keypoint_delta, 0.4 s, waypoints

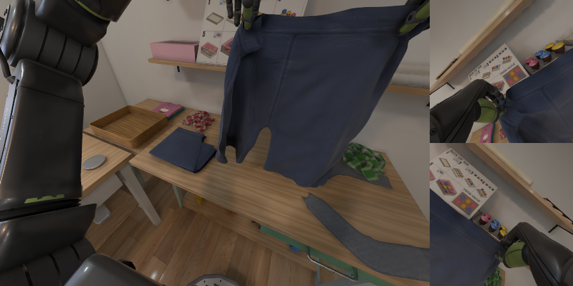R 322 1 314, 15 90 40, 32 -43 84, 0, tips 15 40 125, 22 51 126, 5 51 126, -12 47 122, -28 49 109. L 73 2 404, 14 91 40, -31 42 -85, 0, tips 15 -47 123, 21 -63 125, 4 -62 125, -13 -57 122, -28 -59 110. Base. Head 20 40. Camera 1407, 0 65 76, 100 0 0

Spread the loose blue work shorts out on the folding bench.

R500500500t505534482i496479490m501489495r500500500l500500500 L500500500501497504498501496t504473484i499518493m501508497r500499500l500500500
